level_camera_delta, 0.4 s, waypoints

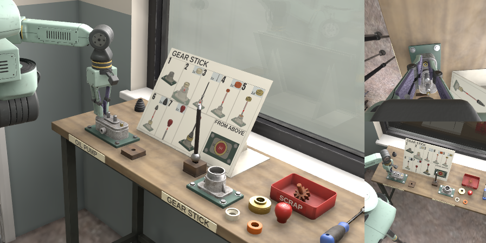R -233 626 1502, 0 100 0, 78 0 62, 14. Base. Camera 700, 2 40 92, 100 -5 0

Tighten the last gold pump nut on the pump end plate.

R501500500500552500486 B500500500
